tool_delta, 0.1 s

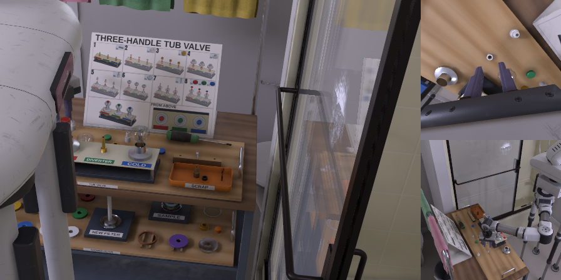R -384 766 1340, 0 100 0, 65 0 76, 30. Base. Camera 1700, 3 52 85, 100 -7 0

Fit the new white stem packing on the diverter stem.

R501500530500500500500 B500500500
